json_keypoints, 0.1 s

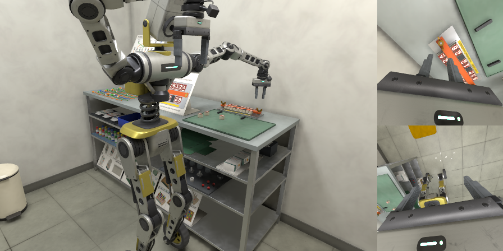R 365 -173 1267, 0 0 -100, 0 -100 0, 110. L 198 755 982, 0 0 -100, -76 -65 0, 36. Base. Camera 839 -754 1326, -60 73 -34, 76 64 2
{"right": {"points": [364.5, -173.1, 1387.3, 364.6, -108.0, 1267.4, 364.6, -238.0, 1267.3]}, "left": {"points": [198.5, 754.2, 1102.2, 177.3, 736.3, 982.2, 219.5, 772.8, 982.3]}, "base": [0.0, 0.0, 0.000]}

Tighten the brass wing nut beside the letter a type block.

{"right": {"points": [364.4, -172.7, 1387.5, 364.5, -107.6, 1267.5, 364.5, -237.6, 1267.4]}, "left": {"points": [172.5, 776.5, 1112.2, 151.1, 758.2, 992.3, 193.4, 794.6, 992.2]}, "base": [-0.1, 0.0, 0.000]}
